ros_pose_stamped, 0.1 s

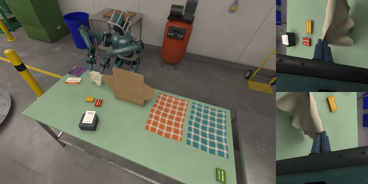R 607 -74 978, 65 21 -73, 75 -1 66, 2. L 605 41 978, 65 -21 -73, -75 1 -66, 2. Base. Camera 1460 740 1857, -64 -23 -74, -36 93 2
right_pose: {position: {x: 0.6068, y: -0.0742, z: 0.9775}, orientation: {x: 0.634, y: 0.680, z: 0.321, w: 0.178}}
right_gripper: {position: 0.0021}
left_pose: {position: {x: 0.6045, y: 0.0410, z: 0.9777}, orientation: {x: -0.628, y: 0.687, z: -0.317, w: 0.181}}
left_gripper: {position: 0.0019}
base: {forward: 0.0000, left: 0.0000, turn_left: 0.000}

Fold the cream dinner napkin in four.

right_pose: {position: {x: 0.6262, y: -0.0746, z: 0.9738}, orientation: {x: 0.633, y: 0.679, z: 0.324, w: 0.180}}
right_gripper: {position: 0.0000}
left_pose: {position: {x: 0.6241, y: 0.0405, z: 0.9740}, orientation: {x: -0.628, y: 0.687, z: -0.317, w: 0.181}}
left_gripper: {position: 0.0000}
base: {forward: 0.0001, left: 0.0001, turn_left: 0.000}
